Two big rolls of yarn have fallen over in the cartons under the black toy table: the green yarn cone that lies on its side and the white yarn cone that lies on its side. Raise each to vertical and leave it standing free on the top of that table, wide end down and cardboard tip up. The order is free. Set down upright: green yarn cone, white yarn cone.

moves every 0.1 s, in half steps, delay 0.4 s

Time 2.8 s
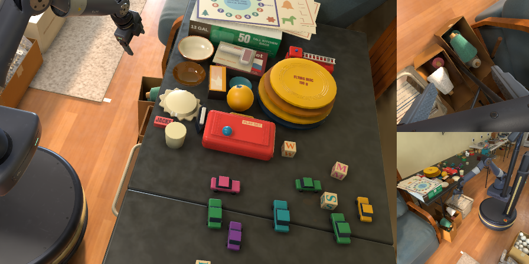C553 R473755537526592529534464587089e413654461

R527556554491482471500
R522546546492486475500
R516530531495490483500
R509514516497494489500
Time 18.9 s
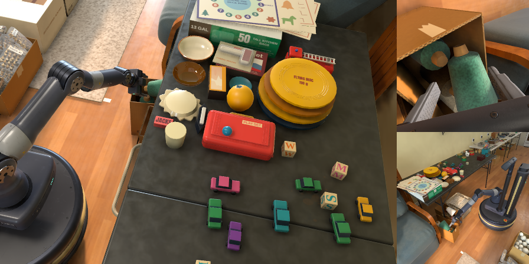C553 R480847566541576550499445584084e418751480

R528494508510502491500
R514496504505502494500
hold
R500496500
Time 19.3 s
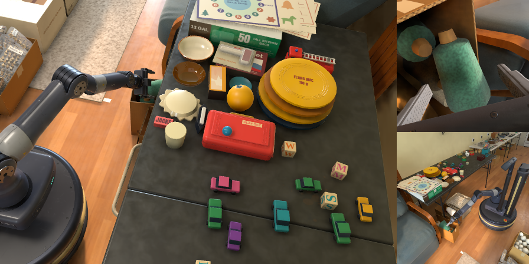C553 R489846569551566556495438578107e421757481

hold
hold
R510512505
R520526511500502500500
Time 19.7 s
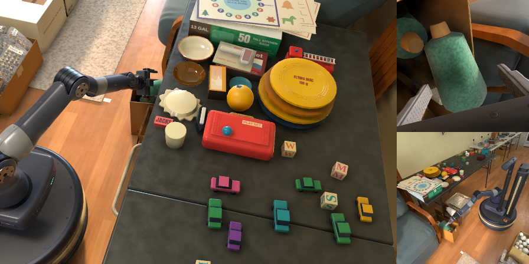C553 R491846570553564556494437577107e421758481

R524532509
R522528512
R520526511
R516522512
R516518510
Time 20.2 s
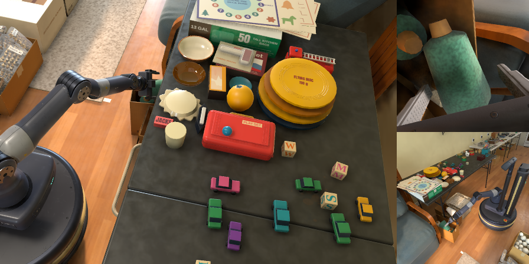C553 R494850571553564556495437577107e422763481

R514518510
R514514510
R511512509
R506506505
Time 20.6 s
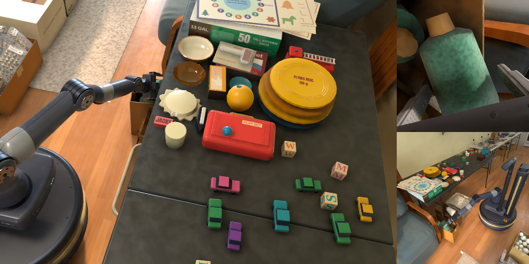C553 R498856574553564556495437577107e424774482

hold
hold
R499498498500500500460
R499498498500500500460
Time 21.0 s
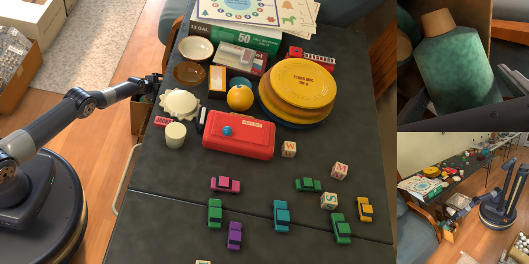C553 R501859576553564556495437577107e424784481

R500498500500500500460
R500496500500500500460
R500496500500500500490
R500496500500500500490
R500496500499500498490
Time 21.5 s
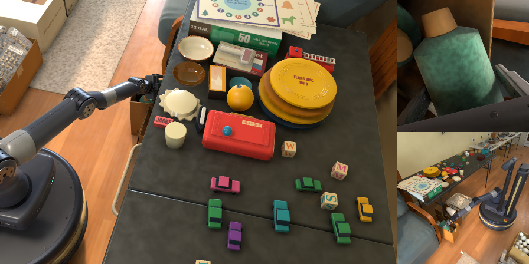C553 R501859576553564556494437577096e424785481

hold
hold
R500496500500500500500
hold
hold
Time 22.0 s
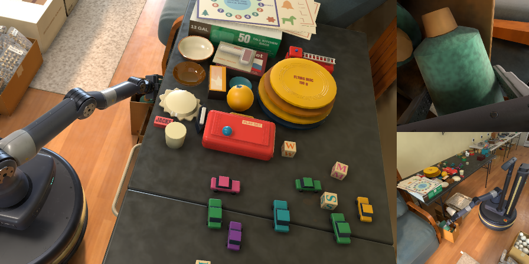C553 R501859576553564555494437578095e424785481

R499482498
R499466498
R497456497
R496454493
R492446488
R487438483
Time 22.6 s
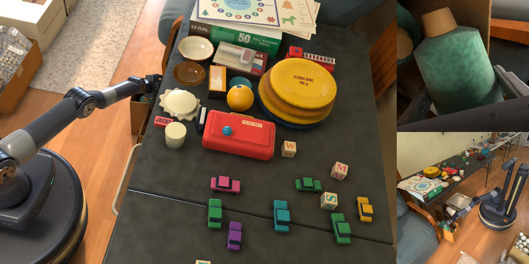C553 R501857576553564555494437578095e424784481

R483436480
R483438478
R486446481
R490462488
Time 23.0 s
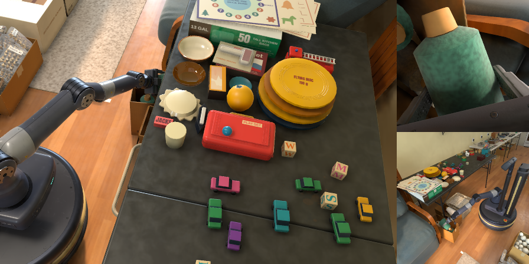C553 R499847574553564555494437578095e424772481

R494480494
hold
hold
hold
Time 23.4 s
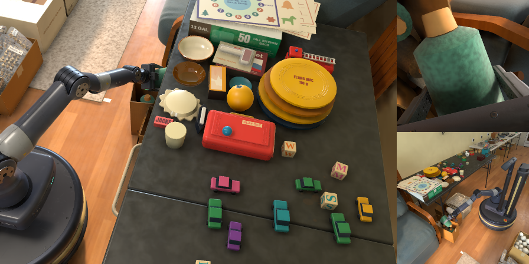C553 R496836570553564555495437578095e422755479

hold
R497476490498498499500
R494454481491496499500
R488436462483494499500
R480430441475490499500
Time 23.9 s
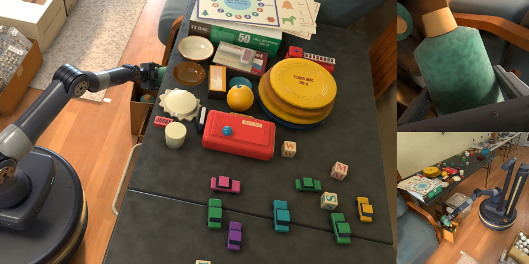C553 R496834570553564555495438578095e422753478

R474426428469484501500
R468428422467482502500
R467430418467482502500
R466432416468482504500
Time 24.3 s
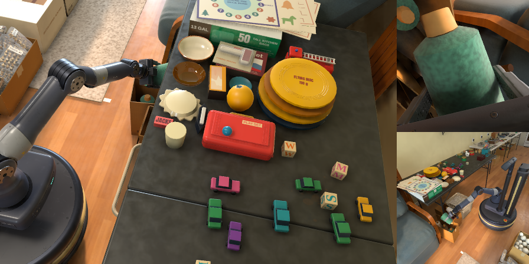C553 R494825564551569551491445583095e420744476

R466430414468480504500
R468430416470480505500
R470432415470482505500
R470432415470482505500
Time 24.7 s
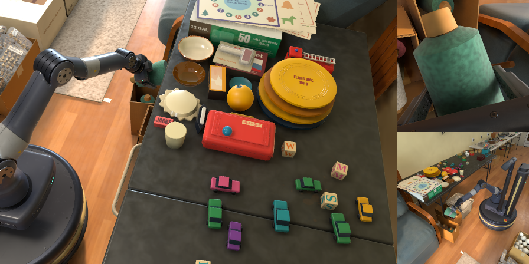C553 R486808545544582538478468592095e414721463

R469432413470482503500
R471432413470482505500
R471430413470482505500
R471430411470482505500
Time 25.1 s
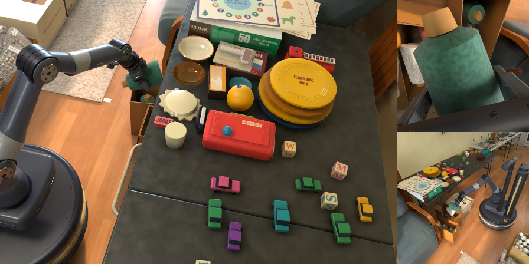C553 R480795529537589527467486593095e409711454

R473432410470482505500
R473432410470482505500
R472430408470480505500
R472430408471480507500
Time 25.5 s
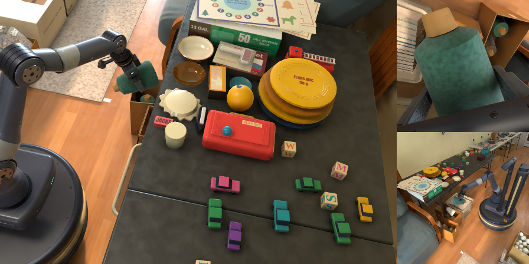C553 R474781510531594512454504589095e402702444

R474432408471482507500
R476432409470482505500
R478432408470482505500
R480432408470482505500
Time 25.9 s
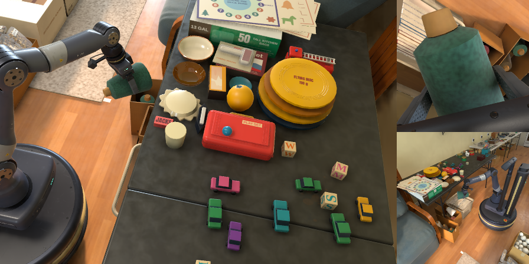C553 R468766491527596496441520578095e395696434

R484430405468482505500
R486430406468482505500
R490432405470482505500
R494432406470482505500
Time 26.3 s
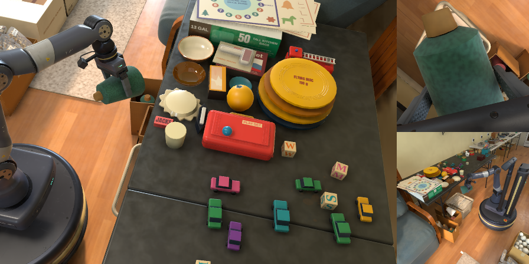C553 R463752472525595479430532564095e388692426

R498434404468482505500
R501434401468482504500
R505436400468482504500
R509438399466482506500
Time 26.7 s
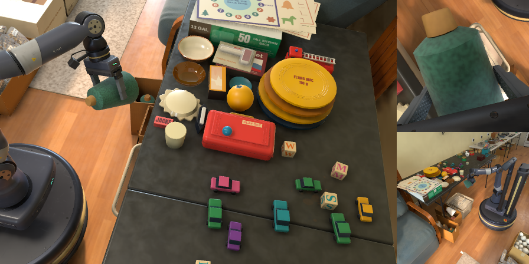C553 R460738451526589463421541545095e382690419

R513444398464484507500
R517448397466484506500
R521454397466484506500
R527458396464484507500
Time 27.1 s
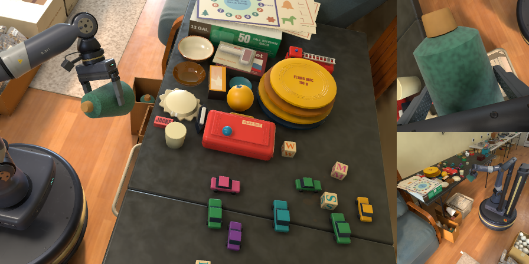C553 R461723427529578445413546519095e375689412

R531464396465484509500
R536470397465484509500
R539474400465484509500
R543478401465484509500
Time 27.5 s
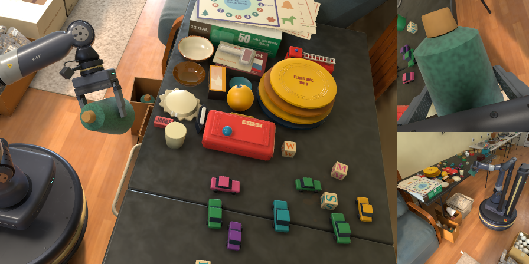C553 R465714408533566432410544500095e372689410

R546484404467484508500
R548486404465482509500
R551490405466482510500
R551494405467484510500
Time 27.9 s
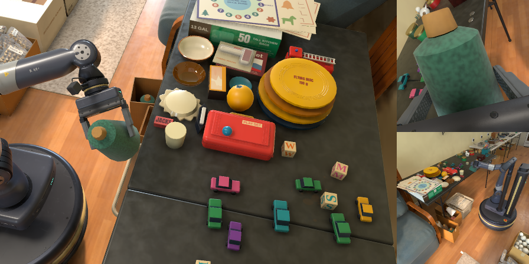C553 R473709386537550422409535479095e370689409

R553500407468484512500
R552506411470484511500
R544518426476486509500
R536528439480488508500
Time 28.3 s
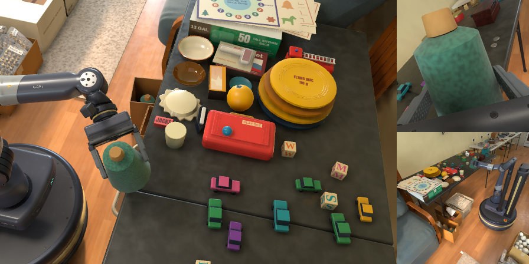C553 R485706363545531417411519459095e374689409

R525532459487492506500
R514530479493494504500
R506518492
hold
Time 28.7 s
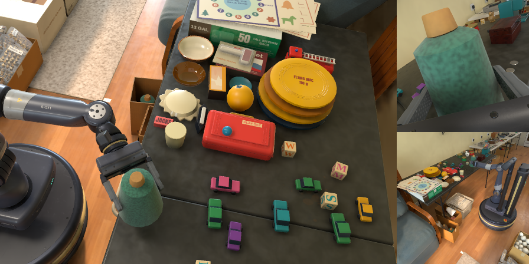C553 R494709347551520417414505448095e379689407

hold
hold
hold
hold
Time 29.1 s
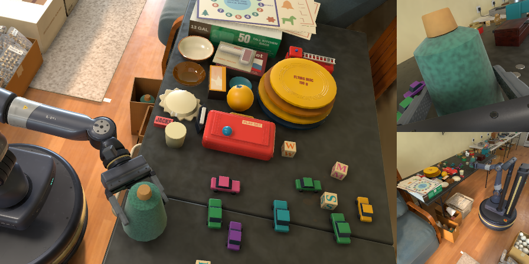C553 R497714343554518418416500445095e383690406

hold
R498498501
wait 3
R499514498
R499528498498500499500
R499530498
R498524501
R498520501
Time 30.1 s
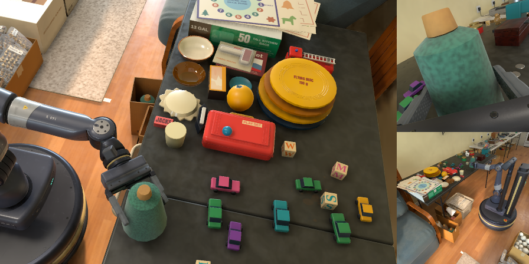C553 R497715343554518418416500445095e383690406

R500518500
R500512500
hold
hold
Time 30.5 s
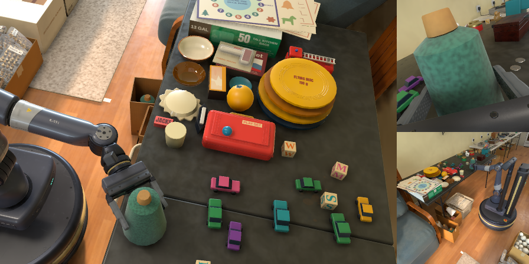C553 R497721343554517417416500445095e384690406

R499508498502500501510
R499504498502500501515
hold
hold
